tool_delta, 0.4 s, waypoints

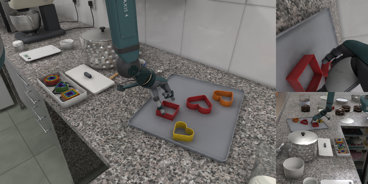R 99 452 589, 44 86 -26, 50 1 87, 54, tips 15 0 125, 15 94 126, 6 43 74. Base. Camera 498, -2 56 83, 100 3 0

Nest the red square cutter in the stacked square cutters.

R508500513500500500494t500504500i500496500m500500500
